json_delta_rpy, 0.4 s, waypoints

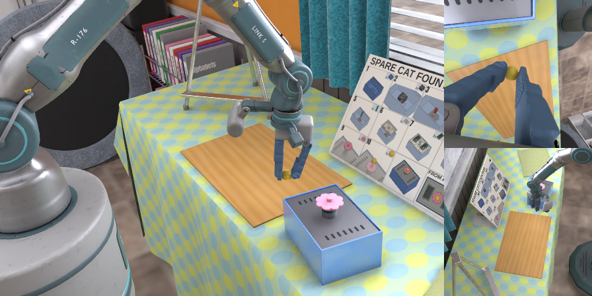R 575 -40 105, -10 9 -99, -80 58 13, 21. Camera 42 -838 726, 38 79 -49, 86 -49 -13

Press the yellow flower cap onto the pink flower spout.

{"arm": {"position": {"x": -10.6, "y": -120.7, "z": 51.3}, "rotation": {"roll": -0.5, "pitch": 0.2, "yaw": 0.0}, "grip": 0.00}}
